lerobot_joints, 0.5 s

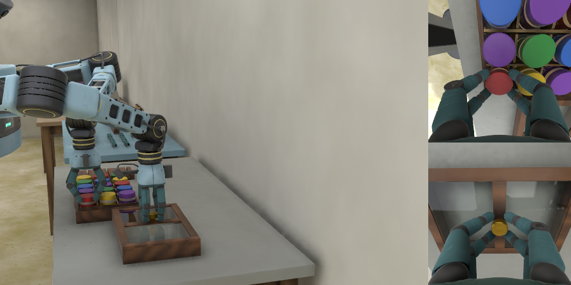R joints 104 38 -120 94 100 -68 -50, 498 -179 63, 0 0 -100, -20 98 0, 15, tips 19 -16 131, 19 15 131, -19 15 131, -19 -15 131. L joints 102 13 -111 118 -88 69 114, 312 -10 69, 1 0 -100, 98 21 1, 28, tips 19 21 131, 19 -23 131, -19 -22 131, -19 21 131. Torso joints 683. Base. Camera 575 -1508 502, 6 98 -19, 100 -6 -1
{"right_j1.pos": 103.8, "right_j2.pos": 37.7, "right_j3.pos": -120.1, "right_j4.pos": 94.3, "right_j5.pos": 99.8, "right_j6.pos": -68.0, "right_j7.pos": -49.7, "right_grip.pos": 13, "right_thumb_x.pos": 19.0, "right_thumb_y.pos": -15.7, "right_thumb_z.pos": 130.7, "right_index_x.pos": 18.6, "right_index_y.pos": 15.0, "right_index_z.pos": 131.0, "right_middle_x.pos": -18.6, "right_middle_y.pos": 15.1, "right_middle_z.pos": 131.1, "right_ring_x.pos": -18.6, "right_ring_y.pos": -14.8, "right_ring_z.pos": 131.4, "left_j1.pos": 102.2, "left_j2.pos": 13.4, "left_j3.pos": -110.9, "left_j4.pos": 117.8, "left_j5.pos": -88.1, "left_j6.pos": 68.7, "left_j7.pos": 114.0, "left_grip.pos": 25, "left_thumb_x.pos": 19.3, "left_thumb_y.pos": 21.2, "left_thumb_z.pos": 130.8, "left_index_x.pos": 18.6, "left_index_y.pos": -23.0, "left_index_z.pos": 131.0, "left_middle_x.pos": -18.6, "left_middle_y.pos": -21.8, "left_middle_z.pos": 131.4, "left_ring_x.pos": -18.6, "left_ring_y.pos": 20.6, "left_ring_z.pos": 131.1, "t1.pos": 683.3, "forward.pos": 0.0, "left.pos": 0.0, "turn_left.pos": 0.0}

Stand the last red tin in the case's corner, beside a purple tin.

{"right_j1.pos": 103.5, "right_j2.pos": 37.4, "right_j3.pos": -120.3, "right_j4.pos": 94.4, "right_j5.pos": 99.0, "right_j6.pos": -67.6, "right_j7.pos": -49.1, "right_grip.pos": 0, "right_thumb_x.pos": 19.0, "right_thumb_y.pos": -8.2, "right_thumb_z.pos": 130.7, "right_index_x.pos": 18.6, "right_index_y.pos": 6.0, "right_index_z.pos": 131.1, "right_middle_x.pos": -18.6, "right_middle_y.pos": 6.1, "right_middle_z.pos": 131.1, "right_ring_x.pos": -18.6, "right_ring_y.pos": -4.1, "right_ring_z.pos": 130.5, "left_j1.pos": 106.3, "left_j2.pos": 20.6, "left_j3.pos": -107.8, "left_j4.pos": 122.9, "left_j5.pos": -83.7, "left_j6.pos": 71.9, "left_j7.pos": 111.1, "left_grip.pos": 39, "left_thumb_x.pos": 18.3, "left_thumb_y.pos": 29.3, "left_thumb_z.pos": 130.8, "left_index_x.pos": 18.6, "left_index_y.pos": -29.7, "left_index_z.pos": 131.1, "left_middle_x.pos": -18.6, "left_middle_y.pos": -29.6, "left_middle_z.pos": 131.5, "left_ring_x.pos": -18.6, "left_ring_y.pos": 29.4, "left_ring_z.pos": 131.1, "t1.pos": 683.3, "forward.pos": 0.0, "left.pos": 0.0, "turn_left.pos": 0.0}
